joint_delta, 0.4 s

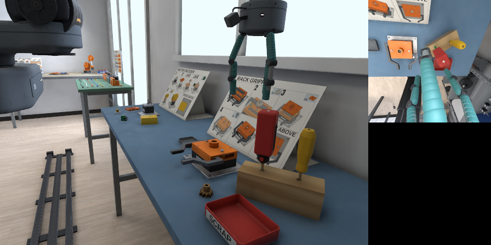R joints 22 -8 41 72 -23 79 -82, 636 -167 1114, 0 0 -100, 72 -70 0, 90. Torso joints 898. Base. Camera 229 -595 1199, 43 86 -29, 90 -44 2

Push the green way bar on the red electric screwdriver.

R527521545429490529437500 B500500500
